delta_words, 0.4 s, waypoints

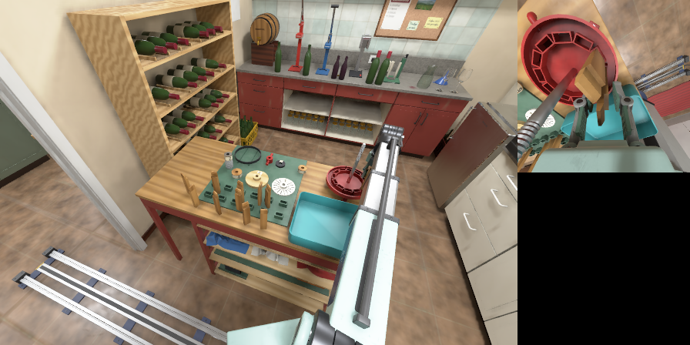R 505 670 680, 0 100 0, 64 0 -77, 30. Base. Camera 828, 0 69 73, 100 0 0

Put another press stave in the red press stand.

R left 7 up 70 B500500500
